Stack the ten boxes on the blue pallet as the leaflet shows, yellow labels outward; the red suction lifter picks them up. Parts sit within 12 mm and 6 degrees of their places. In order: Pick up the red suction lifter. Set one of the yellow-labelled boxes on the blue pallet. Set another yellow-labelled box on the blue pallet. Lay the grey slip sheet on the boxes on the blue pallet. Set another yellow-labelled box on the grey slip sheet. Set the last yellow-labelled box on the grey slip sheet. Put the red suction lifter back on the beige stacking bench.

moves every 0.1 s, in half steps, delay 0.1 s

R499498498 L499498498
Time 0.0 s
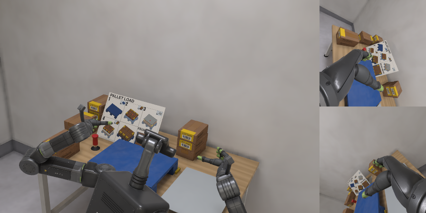C525 R565692551438503578578502562096t515488623i521606624m504606625r487607622l472604602e601752454 L444691608570520568571471436096t515512623i521394624m504394625r487393622l472396602e371725570

R497494499 L497496499
R497488497e497490499 L497490497e498490505
R495478498e492480495 L495480498e494476511
R494468496501500497500e486472491 L494470496501500497500e489462511
R494460496e483464489 L494464496e488452507
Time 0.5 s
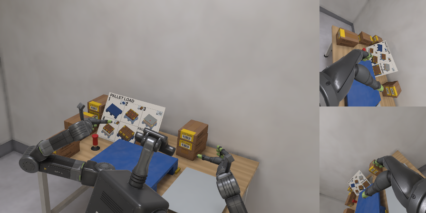C525 R565688550437503578578502562096t515488623i521606624m504606625r487607622l472604602e600748454 L443687608570519568571471435096t515512623i521394624m504394625r487393622l472396602e370721571

R497454497e480458488 L497456497e486442503
R499448498500500500500e481450490 L499450496e485434501
R499442498e484446493 L493438492502500499500e485434495
R499448498e484450493 L484438487505500496500e483448489
R500452500e484454493 L475436480506500493500e482460486
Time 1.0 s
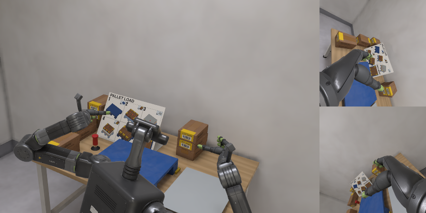C525 R564675549437503578578501563096t515488623i521606624m504606625r487607622l472604602e596735452 L441674606571517569570471435096t515512623i521394624m504394625r487393622l472396602e366706570

R500458500e483458489 L474444478506500493500e480466486
R500458500e483458489 L474444478506500493500e480466486
R500456500e483456489 L475442480506500493500e481464484
R501454502e484454493 L472438478506500493500e481464484
R501456502e484454491 L475442480504500494500e482464486
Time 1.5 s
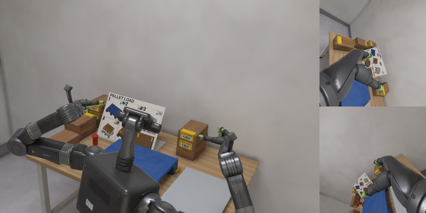C525 R564664549437503578578501563096t515488623i521606624m504606625r487607622l472604602e592724450 L434659600571509570568470433096t515512623i521394624m504394625r487393622l472396602e361697566

R503460501e484458491 L478448481504500494500e482464488
R503456501e484456491 L478446483504500494500e482464488
R503454501e484452493 L478440481504500494500e484462487
R503456501e487452494 L478442483504500494500e484462487
R503458503e487456494 L481448484504500494500e485466489
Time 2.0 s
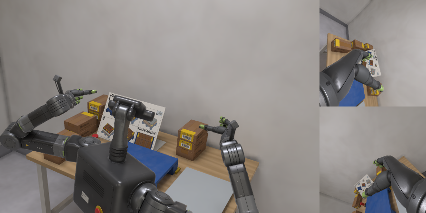C525 R564653549437503578578501563096t515488623i521606624m504606625r487607622l472604602e588713448 L428645595572502570567469432096t515512623i521394624m504394625r487393622l472396602e357687563

R503456503e488454496 L482446486504500494500e485464489
R503456503e487454494 L483448485505500496500e488464490
R503456503e490454495 L484446487505500496500e488462490
R505458502e490454495 L484448487503500497500e488464492
R505460502e490456495 L485450489503500497500e489464494
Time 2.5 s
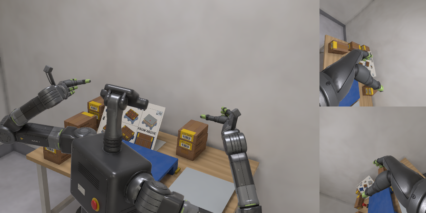C525 R564642549437503578578501563096t515488623i521606624m504606625r487607622l472604602e585701447 L423631591572497570566469431096t515512623i521394624m504394625r487393622l472396602e354678560

R503458503e490456495 L488452490503500497500e491464493
R503456503e490454497 L488450490503500497500e490462491
R503456503e492454497 L488450490503500497500e491460493
R503456503e492454497 L488448492503500497500e491460493
R503454503e493452498 L491448493e491458493
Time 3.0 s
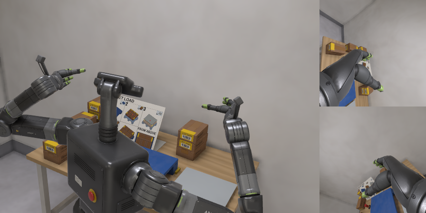C525 R564631550437503578578501563096t515488623i521606624m504606625r487607622l472604602e583690446 L420619588572493569565470430096t515512623i521394624m504394625r487393622l472396602e351668558

R505454502e492450497 L491448493501500497500e493458492
R505456502499500503500e494452496 L493450492501500497500e494458496
R505458502e495454498 L493452494501500497500e494460496
R503458503e495454498 L496452495501500497500e495460498
R503460503e494456496 L497456497e495462498
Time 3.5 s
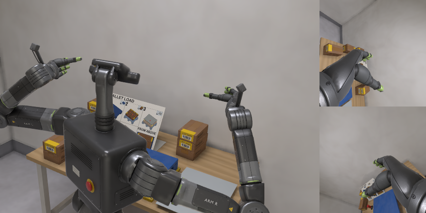C525 R565620550437503578578502563096t515488623i521606624m504606625r487607622l472604602e582678445 L417606586571490569564469430096t515512623i521394624m504394625r487393622l472396602e350657557

R503464503e493458494 L497460499e496466501
R503470501e495464493 L500468500e499472503
R503480501e496474495 L500478500500500500500e499480503
R503488501e498486501 L502486499
Re499494498
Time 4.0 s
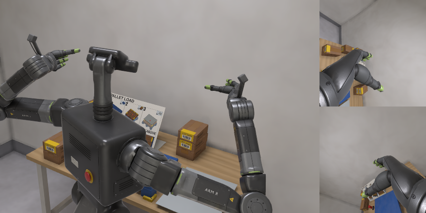C525 R565614550437503578578502563096t515488623i521606624m504606625r487607622l472604602e580671444 L417599585571490569564469430096t515512623i521394624m504394625r487393622l472396602e349650557

hold
hold
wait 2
E501506
E506526
E512556
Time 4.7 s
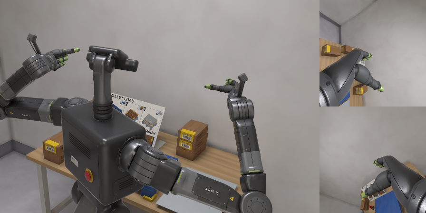C525 R565613550437503578578502563096t515488623i521606624m504606625r487607622l472604602e581670444 L417599585571490569564469430096t515512623i521394624m504394625r487393622l472396602e349650557

E518583
E520591
E517578
hold
hold
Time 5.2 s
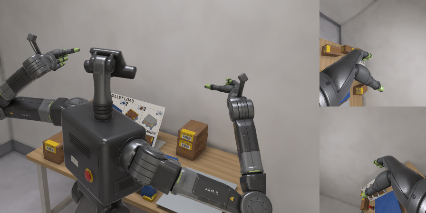C525 R565613550437503578578502563096t515488623i521606624m504606625r487607622l472604602e581670444 L417599585571490569564469430096t515512623i521394624m504394625r487393622l472396602e349650557

hold
hold
hold
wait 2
Lt500491501m500510500r500507501l500507504
Lt499487501i501502500m500517501r500517503l498511506
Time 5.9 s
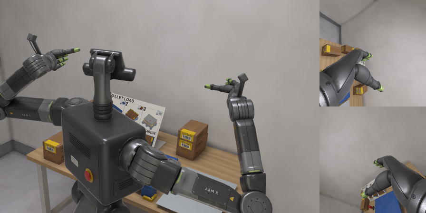C525 R565613550437503578578502563096t515488623i521606624m504606625r487607622l472604602e581670444 L417599585571490569564469430096t515510624i521394624m504396625r487395622l472397603e349650557

Lt500485501m500516501r498517503l496515507
Lt500489500i500504501m500510500r496517501l497515505
Li500508501r498517500l498515504
Lm500502499r500517499l499515503
Li500506501r502516498l500515501
